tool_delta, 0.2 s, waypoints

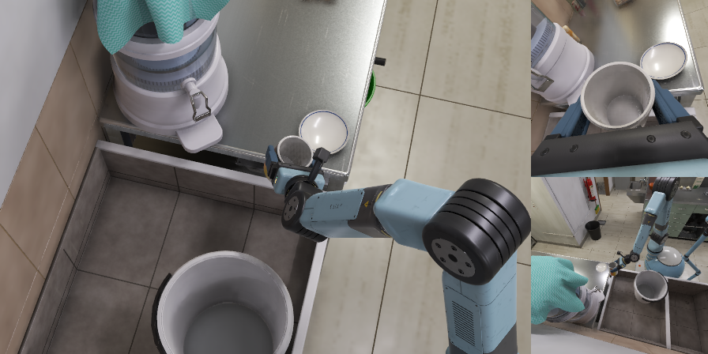R 76 1498 728, -12 55 82, 96 29 -5, 82. Camera 1649, 1 91 41, 100 -2 0

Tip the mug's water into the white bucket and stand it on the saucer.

R528529540492500487490
